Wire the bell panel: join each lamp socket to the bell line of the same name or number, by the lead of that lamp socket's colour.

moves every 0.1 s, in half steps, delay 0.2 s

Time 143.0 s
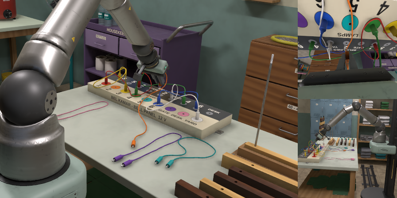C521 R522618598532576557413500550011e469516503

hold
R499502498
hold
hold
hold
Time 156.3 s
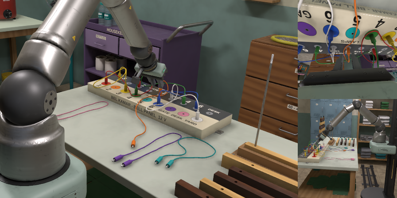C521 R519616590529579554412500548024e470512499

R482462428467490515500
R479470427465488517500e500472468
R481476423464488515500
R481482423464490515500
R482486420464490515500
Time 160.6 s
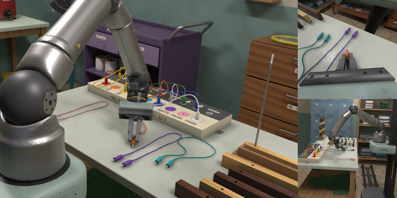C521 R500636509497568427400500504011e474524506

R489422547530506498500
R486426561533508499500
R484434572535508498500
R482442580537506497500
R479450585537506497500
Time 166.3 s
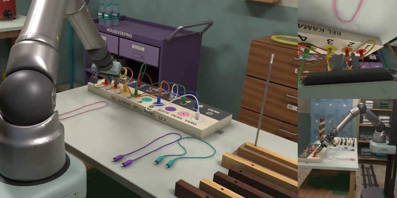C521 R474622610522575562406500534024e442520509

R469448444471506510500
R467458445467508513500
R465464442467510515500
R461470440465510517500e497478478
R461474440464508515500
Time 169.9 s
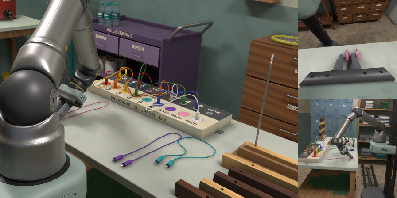C521 R427637541451567444425500566024e451530514

hold
hold
hold
hold
hold
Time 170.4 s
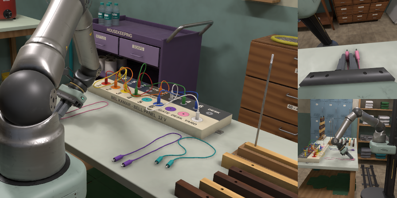C521 R427638541451567444425500566011e451530514

R503486501502500499500
R508466502504500495500
R521442502512500489500
R537426504519500485500
R555418506522500480500
R571424507526498477500
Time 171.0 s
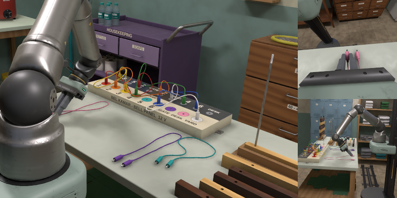C521 R430628542455573449425500566011e450523510

R582434509526498477500
R589442509526498477500
R594450510527500476500
R599458510527500476500
R601466513526498475500
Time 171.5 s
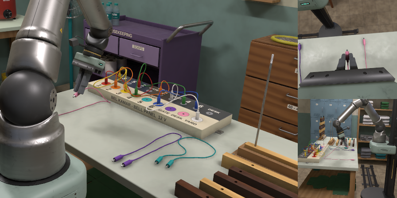C521 R452610544473591469424500565011e451502494

R601470513526498475500
R604474511527500476500
R606480512527500476500e507480471
R606486512527498476500e509484477
R606490512527498476500e514488481
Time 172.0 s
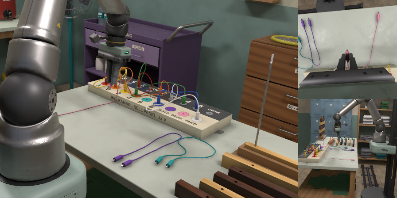C521 R481601547495600494424500565011e454492482

R609496510527500476500
R607502511527500476500
R606508512529500475500
R606514512529500475500
R603526512527498476500
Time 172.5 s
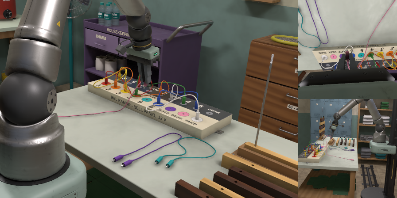C521 R510600550517596520423500564011e458490478

R597536511529498478500
R586550509529500478500
R573562508526500477500
R551566506520498484500
R529558504515498490500
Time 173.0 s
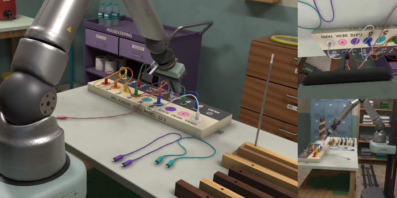C521 R537609553537582544423500564011e473494479

R512540504508500494500
R502524503
R500512500
hold
hold
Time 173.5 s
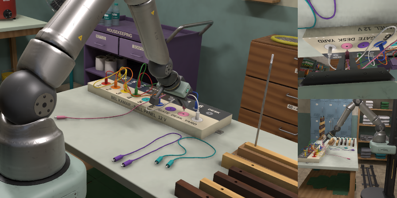C521 R543621554542575551423500564011e487503482

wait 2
R498508501
R498516501
R499520498
R499520498502500499500
R499520498
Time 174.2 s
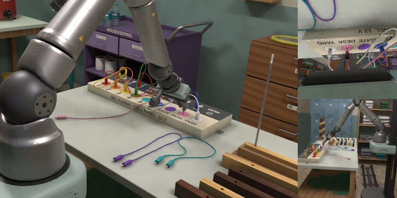C521 R543623554542575551423500564011e487504483

R499520498
R499524498
R499526498
R499524498
hold
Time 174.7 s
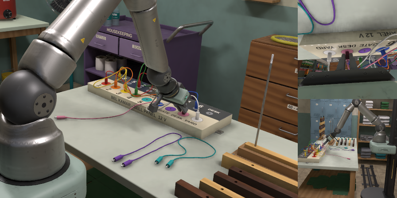C521 R543626554544573553423500564011e489506484

R500510500
R500498500
R500496500
hold
hold
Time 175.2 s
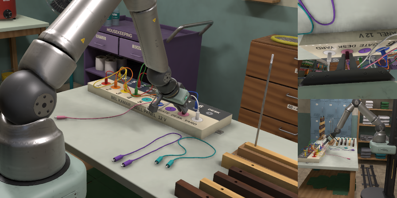C521 R543626554543574552423500564011e489506484

R500500500
R500502500500500500514
R500504500
hold
hold
hold
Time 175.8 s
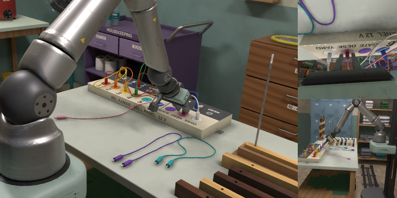C521 R543626554543574552423500564025e489506484

hold
R494486495
R483470490
R467452484495502503500
R453442481491506508500
R440442480485510513500
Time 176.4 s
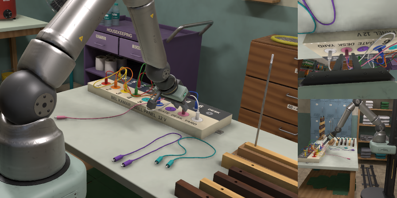C521 R540622552542575551423500564025e487504483

R431448484479512519500
R423454490477514523500
R421460491475516524500
R418468493475516524500
R416474495475516524500
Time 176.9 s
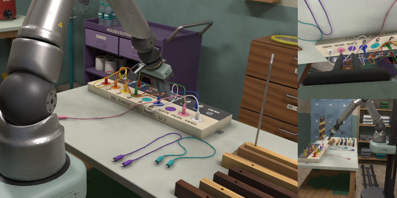C521 R522608548533588534430499571025e461492481

R415482496478516525500
R413486497479514526500
R412490500478514528500
R412494500480516528500
R411500501482516530500
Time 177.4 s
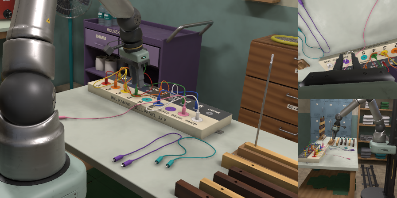C521 R498602546514599510441500581025e445491482

R411502501482514530500
R413506504482514530500
R413510504484514530500
R413514504484514530500
R413518504486516532500
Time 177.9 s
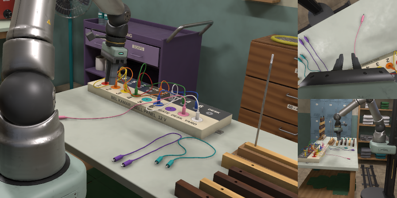C521 R474602547486599492453500588025e443494485

R415524503487516531500
R419530502487514531500
R421538506488514532500
R426546505491516533500
R435554504491516533500e511542541
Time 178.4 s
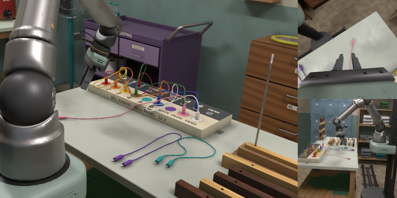C521 R450608548457589484466501594025e444500492

R443562503491514533500
R456566503493512529500
R472562502496512522500
R484548501497508514500
R493530500498504508500
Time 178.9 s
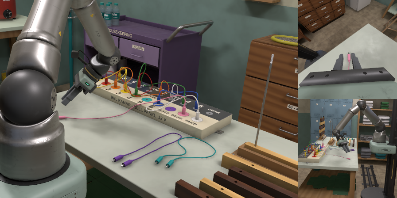C521 R434624549431571485479500598025e448512504

R499514498
hold
R500500500
hold
R500502500
R498510501
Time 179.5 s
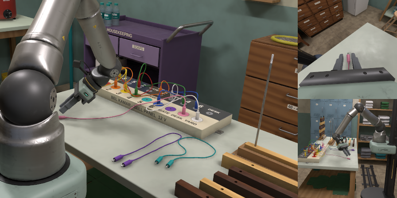C521 R433630549427567486482500598025e451519508

R498522501
R499530503
R499532503
R500522500
R502512499
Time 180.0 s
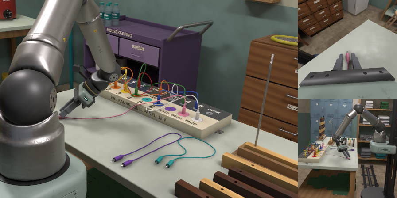C521 R433635549427567486481500598025e452522510

R500504500
hold
R500500500500500500475
hold
hold
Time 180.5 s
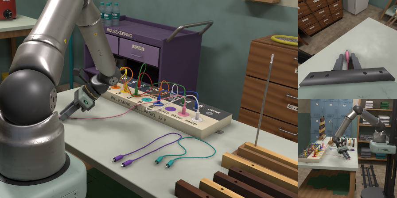C521 R432638549427567486481500598025e452524511

hold
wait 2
R503484501501500497500
R508468502501498494500
R522446500504496488500e481456472
R537430501504496481500e476442461
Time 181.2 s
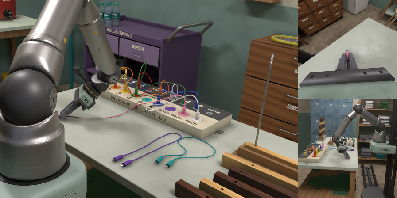C521 R433635550428568486481500598011e452523510

R554424504505494475500e479440459
R569428506505494472500e486448461
R582438507507494471500
R587446506508492470500
R592456507508492470500
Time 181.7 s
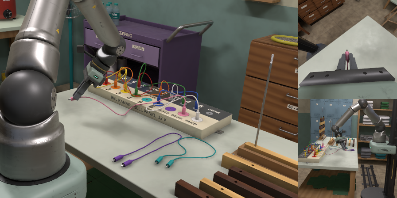C521 R447617550445582487477500597011e447509501

R595462507508492470500
R598466508508494470500
R598470508508494470500
R599474507508494470500
R599478507508492470500e501498497
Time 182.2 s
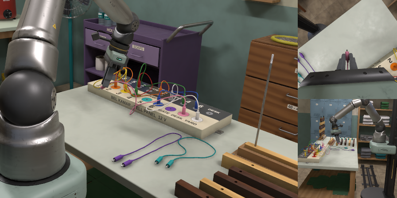C521 R474606552471595491470500595011e448502494

R601482508510492472500
R601486508511494470500
R602488507511494470500
R602490507511494470500
R602496507511492470500
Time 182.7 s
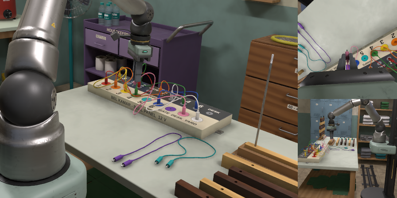C521 R502600554499600500464500593011e449501493

R604498506514492471500
R604502506514494471500
R602506507512494472500
R601514508512494472500e521520517
R599520507514494471500
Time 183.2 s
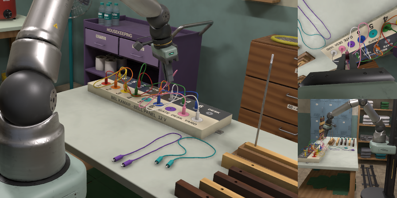C521 R530600556525596512458500591011e455502494

R598528508514492471500
R595536507515492473500
R582548507516494474500
R569556506515494475500
R549560505511494480500
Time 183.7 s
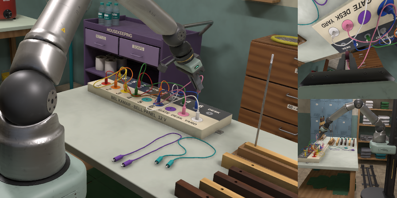C521 R557607558548584526452500588011e465509498

R530556501508496487500
R513538501505498494500
R504522499503500498500
R500510500
R498504501
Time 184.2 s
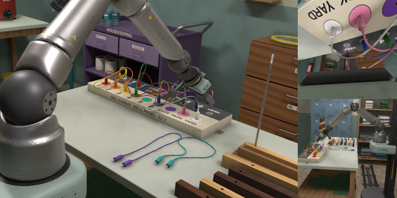C521 R567620559558574534449500586011e477517500

hold
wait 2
R500510500
R500520500
R498522501
R497518499
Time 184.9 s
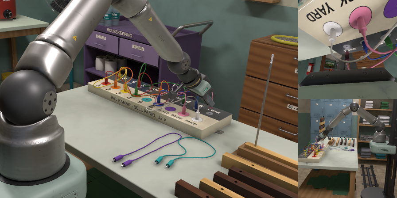C521 R567622559558574534449500586011e478518501

R499520498
R499526498
R499532498
R500534500
R500524500
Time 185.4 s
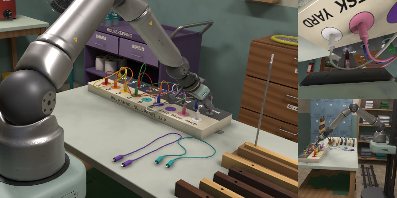C521 R567625559559573535449500586011e479519502

hold
R500510500
R500498500
R500494500
hold
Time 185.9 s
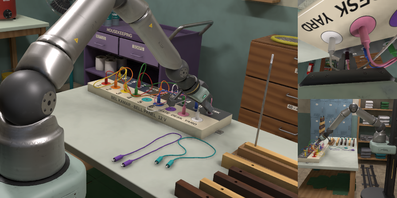C521 R567627559559573535449500586011e479520502

hold
R500498500
R500502500500500500514
hold
R500504500
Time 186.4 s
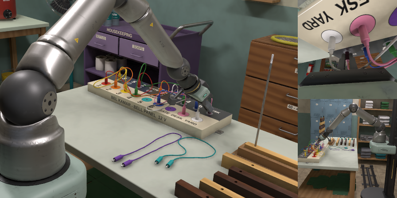C521 R567627559557574534449500586011e479520502

hold
hold
hold
R492486496
R484472487
R469452476498498504500
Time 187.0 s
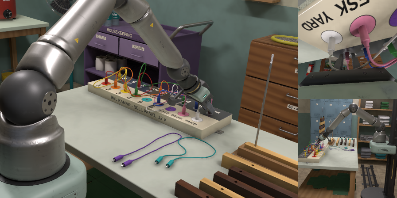C521 R567627559557575534449500586025e479521502

R457442466492498510500
R448440456486496519500
R442448450482494527500
R440456444482494530500
R438462441480494531500
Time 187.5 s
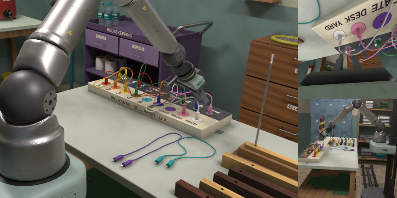C521 R558614552551580531447500585025e472507494

R436470439478492532500
R435476438477492533500
R435480438477494533500
R434486436477494530500
R433492434477492530500e489484481
